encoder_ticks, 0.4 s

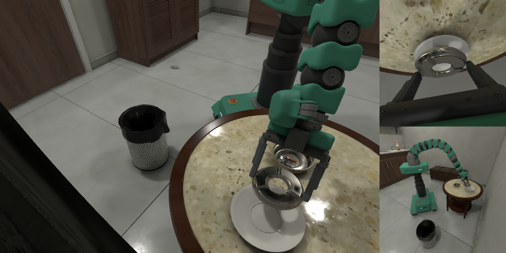R joints -71 26 3 18 79 -4 -65, 367 681 586, 39 43 -81, -74 67 0, 95. Torso joints 219. Camera 576 913 976, -10 -74 -67, -99 16 -3
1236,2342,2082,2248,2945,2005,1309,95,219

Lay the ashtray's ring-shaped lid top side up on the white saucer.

1236,2354,2084,2231,3083,2007,1165,90,219
